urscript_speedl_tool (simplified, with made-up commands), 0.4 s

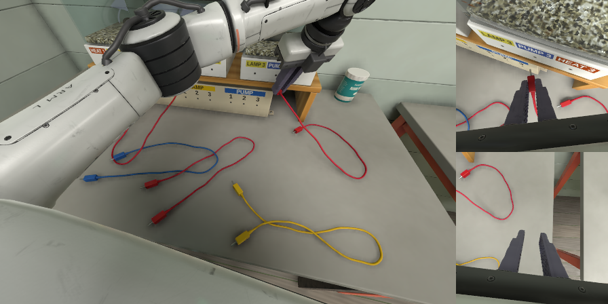R 462 200 149, 10 93 36, 96 0 -28, 29. L 154 260 456, -13 89 43, 95 0 30, 13. Base. Head 16 51. Camera 415, 0 78 63, 100 0 0

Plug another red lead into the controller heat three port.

right: speedl(in_tool([0.000, 0.000, 0.000, 0.00, 0.00, 0.00]), a=5)
right: rq_move(196)
left: speedl(in_tool([0.126, -0.149, -0.075, -0.07, -0.01, 0.17]), a=5)
left: rq_move(254)
set_base([0.000, 0.000, 0.000])
set_head([0.00, 0.00])
